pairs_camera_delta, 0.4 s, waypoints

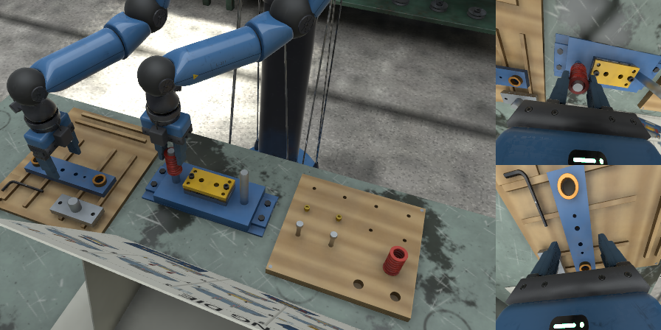R -435 -9 1041, -1 65 76, 36 -71 61, 73. L -172 -22 1000, -1 65 76, 94 27 -23, 35. Base. Camera 842, 1 -66 -75

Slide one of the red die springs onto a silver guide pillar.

R: position x=+0 y=+0 z=+0 | L: position x=-1 y=+24 z=+28 rotation rx=-0.1 ry=-0.1 rz=+0.1 grip=-35 | base forward=+0 left=+0 turn_left=+0.0
